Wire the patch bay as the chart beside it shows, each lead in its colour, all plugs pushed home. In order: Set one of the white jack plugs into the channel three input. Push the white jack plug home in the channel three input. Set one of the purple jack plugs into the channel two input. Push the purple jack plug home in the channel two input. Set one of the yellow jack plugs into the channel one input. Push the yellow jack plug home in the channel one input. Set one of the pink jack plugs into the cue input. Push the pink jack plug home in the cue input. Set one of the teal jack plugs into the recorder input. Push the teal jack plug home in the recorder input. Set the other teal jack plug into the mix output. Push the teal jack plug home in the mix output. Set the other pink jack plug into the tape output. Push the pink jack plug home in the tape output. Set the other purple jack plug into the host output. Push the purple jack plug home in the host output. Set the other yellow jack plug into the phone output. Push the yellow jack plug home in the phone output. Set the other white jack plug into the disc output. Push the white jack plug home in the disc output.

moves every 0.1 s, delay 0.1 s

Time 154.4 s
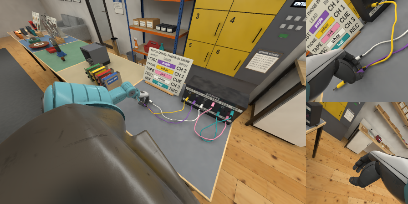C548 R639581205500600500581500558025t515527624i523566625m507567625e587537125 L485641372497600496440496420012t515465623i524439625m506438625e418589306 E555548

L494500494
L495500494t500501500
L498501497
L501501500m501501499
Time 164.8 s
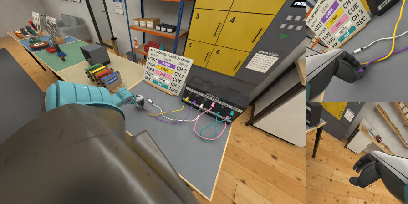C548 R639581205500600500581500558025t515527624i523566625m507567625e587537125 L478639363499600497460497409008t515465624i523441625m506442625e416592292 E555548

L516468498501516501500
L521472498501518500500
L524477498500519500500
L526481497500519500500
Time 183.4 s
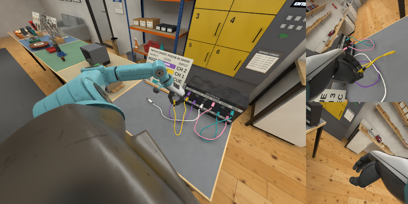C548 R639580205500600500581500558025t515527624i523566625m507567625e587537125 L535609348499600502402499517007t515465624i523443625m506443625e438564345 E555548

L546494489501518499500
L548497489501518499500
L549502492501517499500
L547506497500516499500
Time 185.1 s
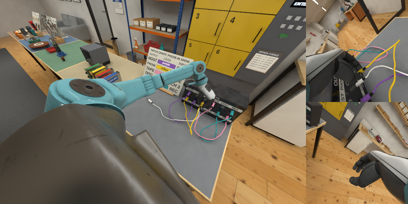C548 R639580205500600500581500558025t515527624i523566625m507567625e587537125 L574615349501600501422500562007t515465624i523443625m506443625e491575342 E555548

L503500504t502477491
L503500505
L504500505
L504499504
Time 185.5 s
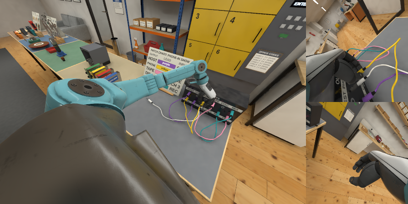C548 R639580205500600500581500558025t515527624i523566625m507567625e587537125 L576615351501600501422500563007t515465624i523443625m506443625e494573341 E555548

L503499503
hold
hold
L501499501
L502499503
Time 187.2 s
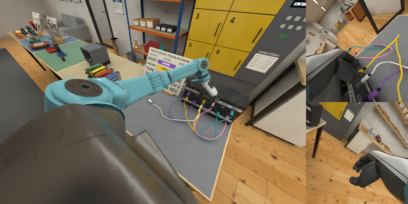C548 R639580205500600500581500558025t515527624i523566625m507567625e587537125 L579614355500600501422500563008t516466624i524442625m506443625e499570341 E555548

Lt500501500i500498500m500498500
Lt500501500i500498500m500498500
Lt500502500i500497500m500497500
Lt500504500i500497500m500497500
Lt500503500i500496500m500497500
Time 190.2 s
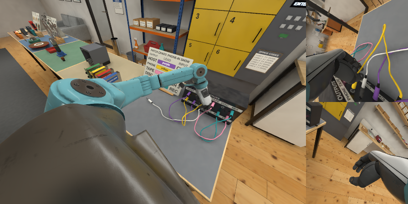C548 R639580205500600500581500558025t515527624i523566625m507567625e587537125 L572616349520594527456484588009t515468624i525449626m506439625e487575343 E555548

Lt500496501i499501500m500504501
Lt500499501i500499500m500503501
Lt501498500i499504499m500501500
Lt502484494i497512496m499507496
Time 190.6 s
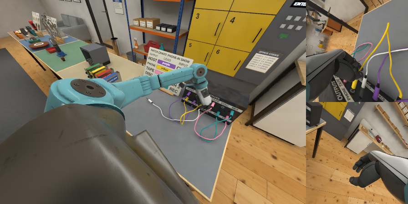C548 R639580205500600500581500558025t515527624i523566625m507567625e587537125 L572616349520594527456484588002t515463624i524447626m506444625e487575343 E555548

Lt503475489i495517494m499512494
Lt503474488i495517493m499512494
hold
L502500504m499512494
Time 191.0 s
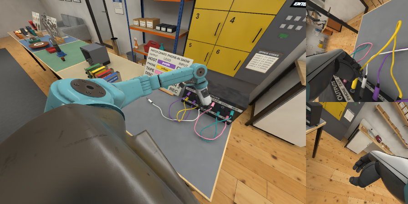C548 R639580205500600500581500558025t515527624i523566625m507567625e587537125 L572617349520594527456484588000t516458623i523451625m506445624e487575343 E555548

L504500506
L505500507500500499500
L506500509
L507500510
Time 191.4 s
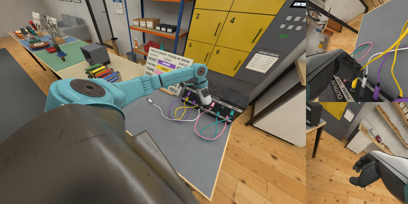C548 R639580205500600500581500558025t515527624i523566625m507567625e587537126 L573617350520594527456485589000t517458623i525452625m506445624e489575343 E555548

L507499511
L508499512
L507500511
L506499510
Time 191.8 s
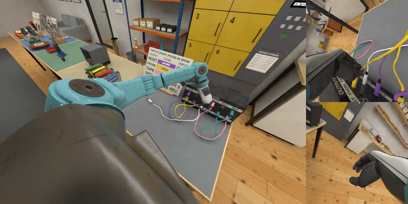C548 R639580205500600500581500558025t515527624i523566625m507567625e587537125 L575617352520594526456485589000t517458623i525452625m506445624e491574342 E555548

L506499510
L507499511
L508499511
hold
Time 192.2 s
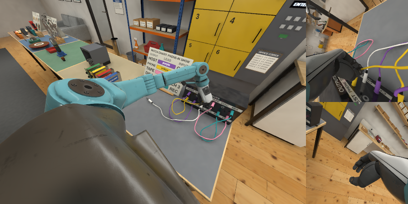C548 R639580205500600500581500558025t515527624i523566625m507567625e587537126 L576617354520594526457485589000t517456622i526452625m506444625e493574342 E555548

hold
hold
hold
hold
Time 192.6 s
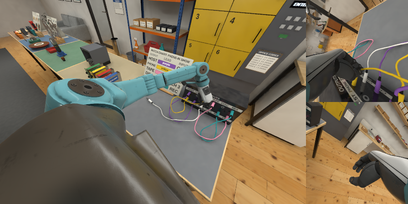C548 R639580205500600500581500558025t515527624i523566625m507567625e587537126 L576617354520594526457485589000t517456622i526452625m506444625e493573342 E555548

hold
L502498504
L499498500t501480491i494513494
L500499500t500488495i496507497m500507496
Lt500504500i500495500m501497499
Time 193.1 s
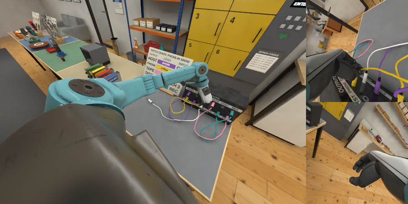C548 R639580205500600500581500558025t515527624i523566625m507567625e587537125 L575617353521594527456484589000t515456622i523450625m505445625e491574342 E555548

Lt500515502i502486501m501490500
L502498501t500517502i500484500m501489500
Lt500515502i500482499m500491501
Lt500507501i499489498m500496501
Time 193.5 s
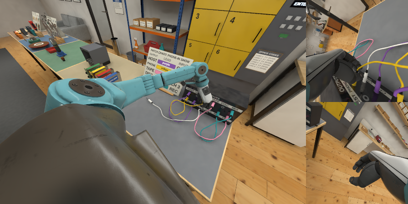C548 R639580205500600500581500558025t515527624i523566625m507567625e587537125 L575617353521594527456484588018t515469624i524439626m507435625e491574342 E555548

Lt500502500i500497499m500499500
Li500502500m500501500
Lt500499500
L500499500
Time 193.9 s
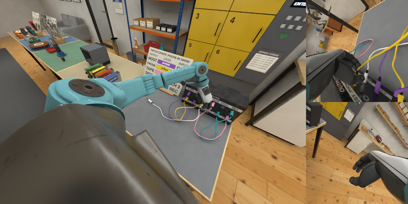C548 R639580205500600500581500558025t515527624i523566625m507567625e587537125 L575616353521594527456484588025t515473624i524433625m506433625e491574342 E555548

L498496498
L496491496
L493486492
L489481488
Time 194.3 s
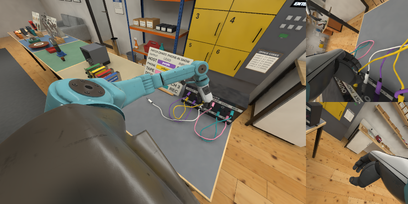C548 R639580205500600500581500558025t515527624i523566625m507567625e587537125 L574614352521594527455484588024t515473624i524434625m506434625e490574343 E555548

L480480485500499500500
L471481487499497501500e469496510
L460486499498488502500
L453491513496478503500
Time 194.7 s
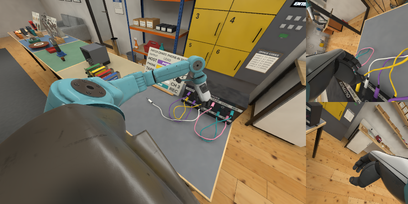C548 R639580205500600500581500558025t515527624i523566625m507567625e587537125 L566606347520594528454484587024t515473624i524434625m506434625e481573346 E555548

L452496521495472503500
L455499524495471502500
L459500524495471502500
L461500524494471501500
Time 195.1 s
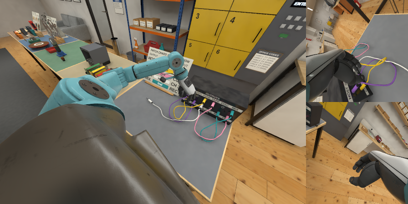C548 R639580205500600500581500558025t515527624i523566625m507567625e587537125 L544604355505596527422487561024t515473624i524434625m506434625e459569348 E555548

L462500524494471501500
L462500523494471500500
L462500523495470500500
L462500523495470499500
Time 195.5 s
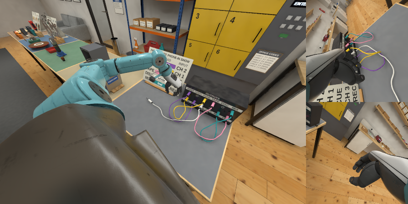C548 R639580205500600500581500558025t515527624i523566625m507567625e587537125 L527604365494598518403490523024t515473624i524434625m506434625e440559347 E555548

L462501523495471498500
L462504523495472498500
L462511523495471498500
L464520522496471497500
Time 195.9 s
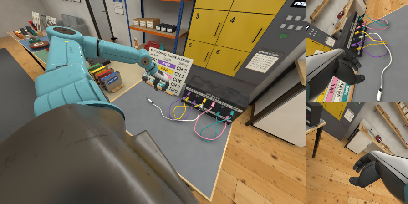C548 R639580205500600500581500558025t515527624i523566625m507567625e587537125 L510606374491599507402493480024t515473624i524434625m506434625e428532345 E555548

L470532518497472496500
L477541514497473496500
L486543508497479497500
L493540505499485498500
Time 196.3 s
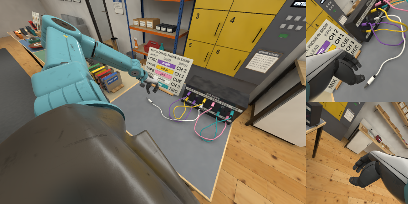C548 R639580205500600500581500558025t515527624i523566625m507567625e587537125 L498620381495600499418495443024t515473624i524434625m506434625e428527344 E555548

L496533503500492499500
L497525502
L498514501
hold
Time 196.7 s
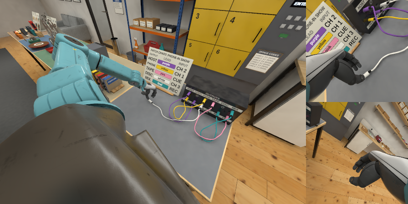C548 R639580205500600500581500558025t515527624i523566625m507567625e587537125 L496633382497600497424496436024t515473624i524434625m506434625e427538344 E555548

hold
hold
L500509499500499500500
L500518499
L500520499500499500500
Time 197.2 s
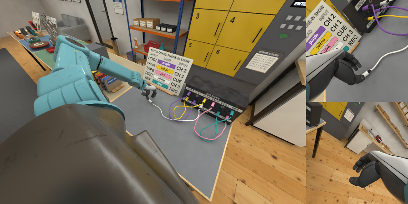C548 R639580205500600500581500558025t515527624i523566625m507567625e587537125 L496635382497600498424496435024t515473624i524434625m506434625e427540345 E555548

L500516499
L500511499
L500507500
hold
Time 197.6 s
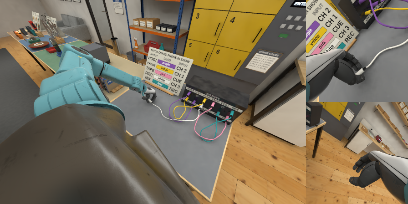C548 R639580205500600500581500558025t515527624i523566625m507567625e587537125 L496642381497600498424496435024t515473624i524434625m506434625e428546344 E555548

L500501500
Lt500497500i500502500m500503500
Lt500495500i500504500m500505500
Li500505500m500505500
Lt500495500i500505500m500505500
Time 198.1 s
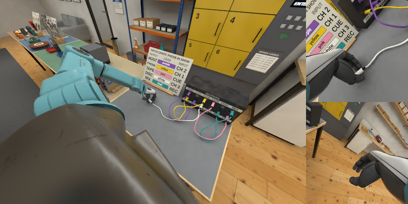C548 R639580205500600500581500558025t515527624i523566625m507567625e587537125 L496642382497600498424496435020t515471624i524435625m506436625e428547344 E555548

Lt500496500i500505500m500505500
Lt500496500i500505500m500505500
Lt500501500i500505500m500501500
Lt500495499i499502500m500503499
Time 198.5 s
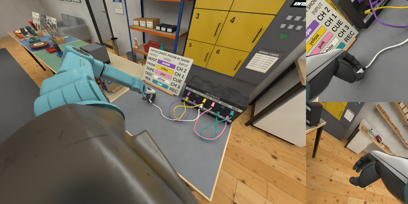C548 R639580205500600500581500558025t515527624i523566625m507567625e587537125 L496642382497600498424496435011t515467625i524440625m506441626e428547344 E555548

Lt501485495i498505498m499507497
Lt503475491i498509496m499511495
L500500500t503473489i498511495m499512494
L500492500i498513495m499513493
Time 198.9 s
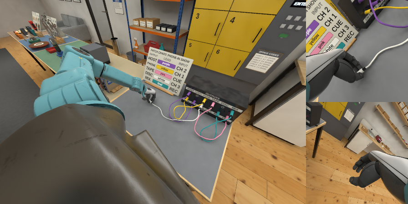C548 R639580205500600500581500558025t515527624i523566625m507567625e587537125 L496642381497600498424496435008t515465624i523442625m506442626e428547344 E555548

L500482500
L502470498500503500500
L505462494500507500500
L512458487500510500500
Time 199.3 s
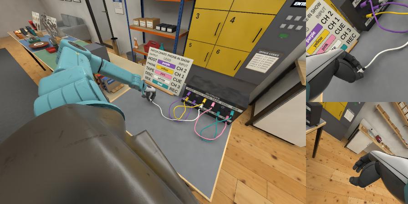C548 R639580205500600500581500558025t515527624i523566625m507567625e587537125 L496635381497600498423496436007t515465624i524442625m505442625e428541344 E555548

L519459478500513500500
L526465470500514500500
L530472464500515500500
L532476462500516499500
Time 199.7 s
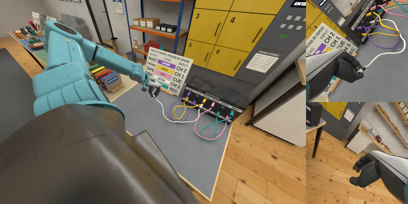C548 R639580205500600500581500558025t515527624i523566625m507567625e587537125 L504618372496600499413496450007t515465624i524442625m505442625e427529344 E555548

L533478462500517499500
L535480463501517500500
L538484464501518500500
L541490465500518499500e522566505
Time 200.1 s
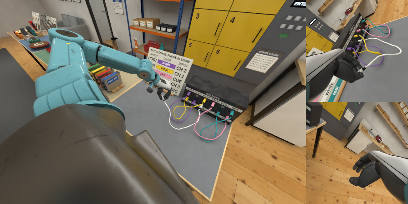C548 R639580205500600500581500558025t515527624i523566625m507567625e587537125 L518609356497600501404497473007t515465624i524442625m505442625e428536345 E555548

L543494467500518499500
L545497469500518499500
L546499469500518499500
L547500469501518499500
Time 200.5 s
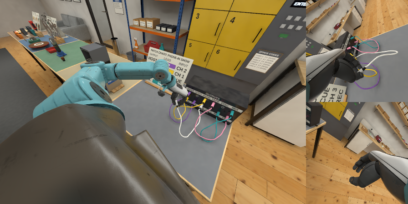C548 R639580205500600500581500558025t515527624i523566625m507567625e587537125 L537606342498600502400498500007t515465624i524442625m505442625e442563347 E555548

L547500469501518499500
L547500471500518499500
L548500475500517499500
L550501481500516499500
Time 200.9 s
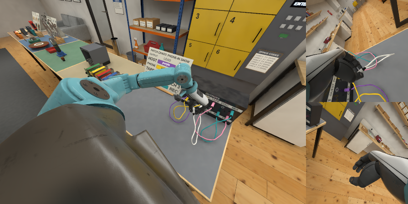C548 R639580205500600500581500558025t515527624i523566625m507567625e587537125 L557606329500600503404499527007t515465624i524442625m505443625e466576346 E555548

L552502488500515499500t501475490m500512495
L552506498500514499500
L548510507501513499500
L539514514501511498500
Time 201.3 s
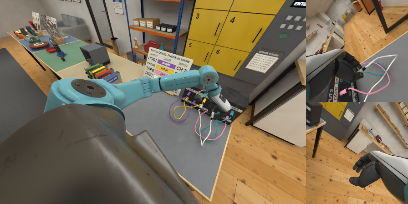C548 R639580205500600500581500558025t515527624i523566625m507567625e587537125 L579607324501600503413499549007t515465624i524442625m506442626e491577341 E555548

L529517518500509498500
L518516518500505499500
L511513515
L506508509
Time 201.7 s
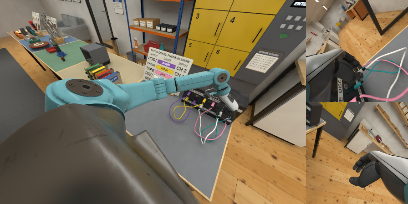C548 R639580205500600500581500558025t515527624i523566625m507567625e587537125 L593613330502600503420500560007t514465624i524442625m506442626e505573335 E555548

L502502503501500499500
hold
hold
hold
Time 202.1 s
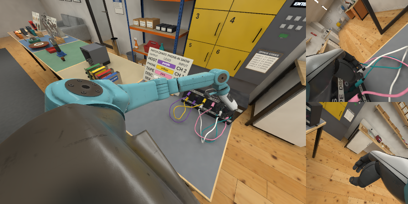C548 R639580205500600500581500558025t515527624i523566625m507567625e587537125 L594615332503600504420500560007t514465624i524442625m506442626e506573335 E555548

L500500501
L502500502499498502500
L503499503497496503500
L504499503
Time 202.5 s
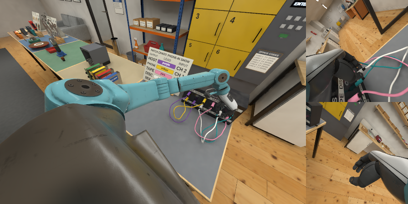C548 R639580205500600500581500558025t515527624i523566625m507567625e587537125 L595615333501600503419499559007t514465624i524442625m506442626e507573334 E555548

L504499504
L504499505500499500500
L503500505
L503500504
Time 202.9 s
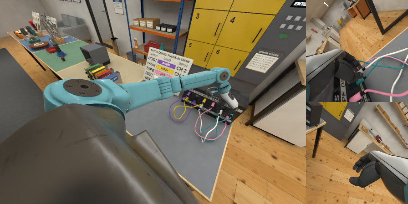C548 R639580205500600500581500558025t515527624i523566625m507567625e587537125 L596615335500600501418500557007t514465624i524442625m506442626e509571334 E555548

L503500504t503475490m500513493
L503499503
L501500502
hold
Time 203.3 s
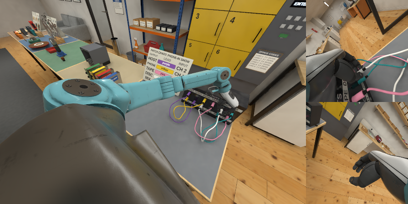C548 R639580205500600500581500558025t515527624i523566625m507567625e587537125 L597615336500600501418500557007t515465624i524443625m507442626e511570333 E555548

hold
L500500500
hold
L501499501
L502499503
L504499505
